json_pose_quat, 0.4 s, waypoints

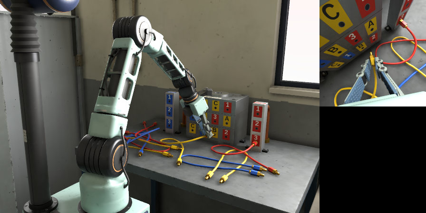R 628 -21 70, 46 -19 -87, -38 -92 0, 17. Base. Camera -515 -555 474, 81 55 -23, 56 -83 0
{"arm": {"position": [0.628, -0.021, 0.070], "rotation": [0.051, 0.948, -0.187, 0.251], "gripper": 0.017}, "base": [0.000, 0.000, 0.000]}

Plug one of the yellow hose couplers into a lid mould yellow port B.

{"arm": {"position": [0.641, -0.022, 0.060], "rotation": [0.011, 0.965, -0.049, 0.256], "gripper": 0.000}}
